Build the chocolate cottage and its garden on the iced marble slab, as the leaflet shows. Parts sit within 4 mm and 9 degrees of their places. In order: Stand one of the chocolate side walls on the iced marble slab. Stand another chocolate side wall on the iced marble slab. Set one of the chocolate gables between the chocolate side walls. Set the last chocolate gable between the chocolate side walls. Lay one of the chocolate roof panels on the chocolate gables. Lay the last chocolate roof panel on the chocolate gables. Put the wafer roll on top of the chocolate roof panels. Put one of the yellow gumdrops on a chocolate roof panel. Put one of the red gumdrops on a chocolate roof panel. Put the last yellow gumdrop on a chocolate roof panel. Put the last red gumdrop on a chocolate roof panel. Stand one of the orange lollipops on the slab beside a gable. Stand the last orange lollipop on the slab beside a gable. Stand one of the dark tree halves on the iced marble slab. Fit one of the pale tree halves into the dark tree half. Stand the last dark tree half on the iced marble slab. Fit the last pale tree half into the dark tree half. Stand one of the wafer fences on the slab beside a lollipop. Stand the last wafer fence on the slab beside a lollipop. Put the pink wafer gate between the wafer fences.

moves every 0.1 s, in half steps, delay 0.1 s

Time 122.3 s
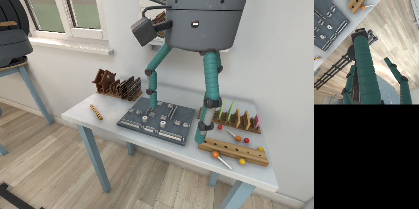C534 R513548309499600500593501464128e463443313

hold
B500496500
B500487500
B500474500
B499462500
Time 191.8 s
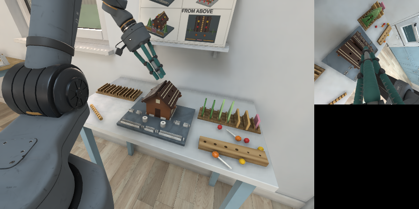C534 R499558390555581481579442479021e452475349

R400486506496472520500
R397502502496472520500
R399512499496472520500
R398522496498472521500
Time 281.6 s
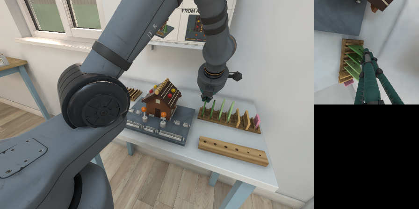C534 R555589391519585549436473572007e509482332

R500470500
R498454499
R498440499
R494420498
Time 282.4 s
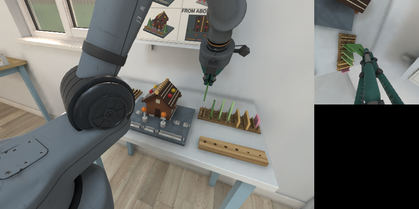C534 R551566388519585549436473572007e496471323

R419484455499472502500e462478447
R423492457499464502500
R424492455499460502500
R419490455499460502500
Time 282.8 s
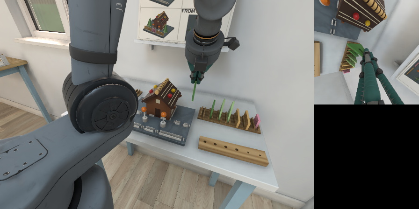C534 R534560378512585552424474560007e485465311

R419490455499462502500
R421490456499462502500
R421490456499460502500
R421490456499460502500
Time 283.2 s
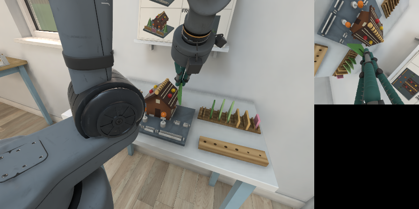C534 R517558368497585553411474537007e477464301

R420490458498462504500
R417494471497462503500
R414500492499460502500
R419510522499460502500e508498506
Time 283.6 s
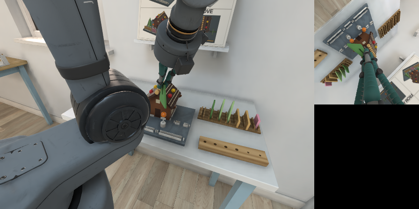C534 R500555359482585549404474511007e470465293

R427516545499460502500
R435518557499462502500
R438518561502462501500
R438518561502462501500
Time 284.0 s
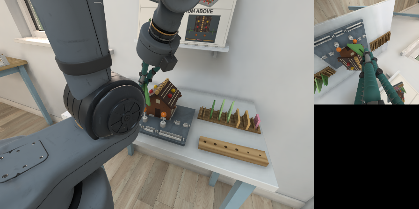C534 R484558367469586541405473483007e473464299

R438520561502464501500
R445532559502464501500
R456544553502464501500
R477562540502464501500
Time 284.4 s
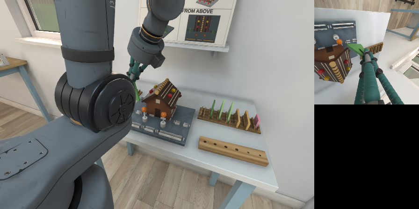C534 R469565381457585529416473454007e480466321

R496574524502466501500
R509568515503478499500
R511552509503490499500
R507532503503496499500
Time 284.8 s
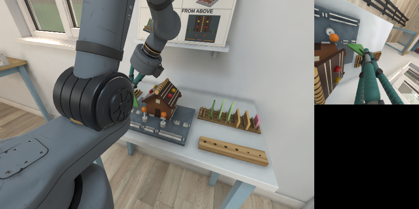C534 R468578386452585519427473437007e486472335

R506518500
R502508501
R500506500
hold
